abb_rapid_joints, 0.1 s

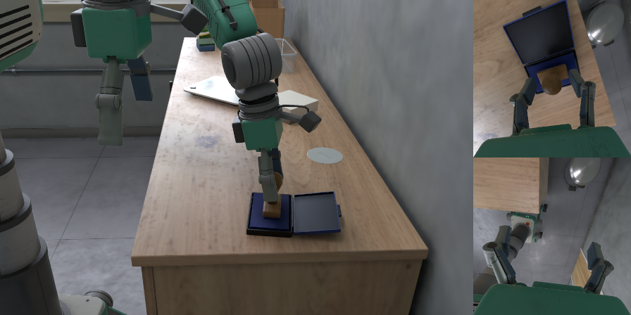R joints 153 31 31 123 -49 -57 51, 401 -254 256, 0 0 -100, 0 -100 0, 116. L joints 109 -18 39 63 -51 -47 55, 580 -75 68, 20 -3 -98, -13 -99 0, 58. Torso joints 338. Base. Camera 563 -735 468, -6 88 -47, 100 8 1
T_ROB_R: MoveAbsJ [152.5,31.2,30.9,122.5,-48.9,-57.1,50.7], vmax, fine, tool0;
T_ROB_R: g_MoveTo 116.0;
T_ROB_L: MoveAbsJ [108.7,-17.6,39.1,63.3,-51.4,-47.2,55.2], vmax, fine, tool0;
T_ROB_L: g_MoveTo 58.0;
Set_torso [338.4];
Set_base [0.0,0.0,0.0];

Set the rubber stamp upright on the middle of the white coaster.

T_ROB_L: MoveAbsJ [109.0,-17.7,38.8,63.7,-51.6,-46.7,55.7], vmax, fine, tool0;
T_ROB_L: g_MoveTo 18.0;
Set_base [0.0,0.1,0.0];
